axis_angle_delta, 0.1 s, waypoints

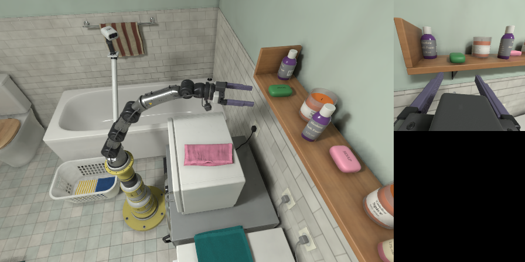R 682 -103 1468, 99 -15 -5, -15 -99 -7, 74. Camera 446 -668 1953, 4 64 -77, 100 -6 1

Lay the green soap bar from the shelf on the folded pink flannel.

position: 1.8 0.5 1.5; rotation: -0.13 -0.98 0.14 5.9
